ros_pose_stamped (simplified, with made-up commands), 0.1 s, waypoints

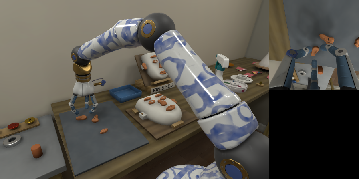R 645 77 46, 9 1 -100, -82 56 -7, 40, tips 0 -16 147, 24 14 147, -35 21 147. Base. Camera 43 309 431, 68 -60 -42, -66 -75 1
pose: {position: {x: 0.6449, y: 0.0766, z: 0.0464}, orientation: {x: -0.466, y: 0.883, z: -0.016, w: 0.042}}
gripper: {position: 0.0405}
thumb: {thumb_x: 0.0000, thumb_y: -0.0156, thumb_z: 0.1470}
index: {index_x: 0.0243, index_y: 0.0143, index_z: 0.1467}
middle: {middle_x: -0.0353, middle_y: 0.0206, middle_z: 0.1466}
base: {forward: 0.0000, left: 0.0000, turn_left: 0.000}

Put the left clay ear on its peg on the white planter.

pose: {position: {x: 0.6558, y: 0.0956, z: 0.0371}, orientation: {x: -0.494, y: 0.869, z: -0.008, w: 0.022}}
gripper: {position: 0.0399}
thumb: {thumb_x: 0.0000, thumb_y: -0.0157, thumb_z: 0.1470}
index: {index_x: 0.0242, index_y: 0.0142, index_z: 0.1467}
middle: {middle_x: -0.0352, middle_y: 0.0201, middle_z: 0.1466}
base: {forward: 0.0000, left: -0.0001, turn_left: 0.000}
